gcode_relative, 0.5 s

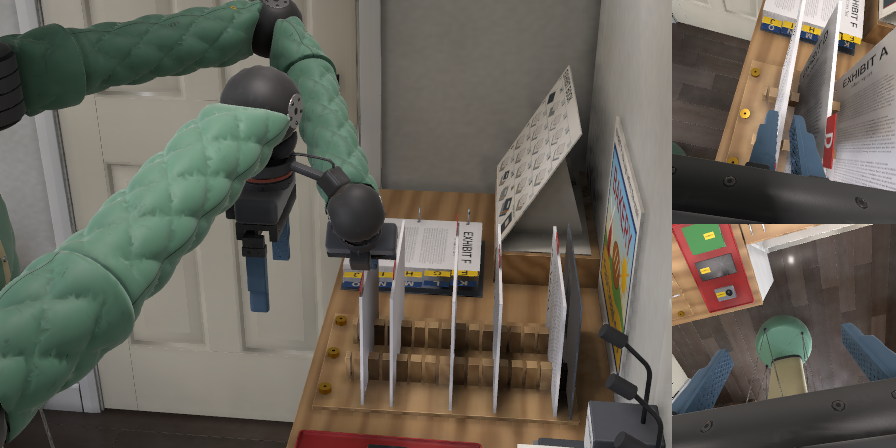R 625 -146 488, 0 0 -100, 0 -100 0, 110. L 676 334 242, -1 65 -76, 100 2 0, 13. Base. Camera 869 -1155 1081, -14 88 -46, 99 15 -2

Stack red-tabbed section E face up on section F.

T1 G91 G1 X0.2 Y-0.2 Z-0.1
T2 G91 G1 X0.6 Y-0.7 Z-24.2 A-0.4 B0.0 C0.5 S13.5
